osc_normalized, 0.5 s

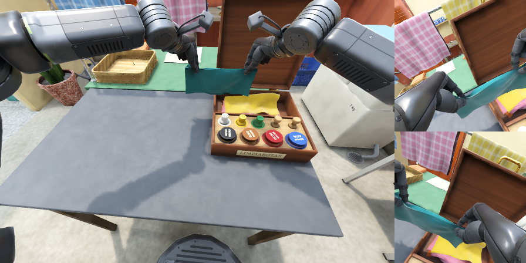R 644 -116 1026, 19 27 -94, 98 -2 19, 0, tips 16 42 124, 16 58 125, 7 45 62, -10 43 56, -22 42 51. L 650 57 1027, 18 -27 -95, -98 2 -20, 0, tips 15 -38 125, 16 -52 126, 6 -45 63, -10 -43 56, -22 -42 51. Base. Head 5 42. Camera 142 7 1286, 64 6 -76, 9 -100 -1

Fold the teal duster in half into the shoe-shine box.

[-0.043, -0.518, -0.001, 0.007, -0.039, 0.001, 1.00, 0.000, 0.000, 0.000, 0.000, 0.000, 0.000, 0.000, 0.000, 0.000, 0.000, 0.000, 0.000, 0.000, 0.000, 0.000, -0.038, -0.514, 0.000, -0.005, -0.031, 0.000, 1.00, 0.000, 0.000, 0.000, 0.000, 0.000, 0.000, 0.000, 0.000, 0.000, 0.000, 0.000, 0.000, 0.000, 0.000, 0.000, 0.000, 0.000, 0.000, 0.000, 0.000]
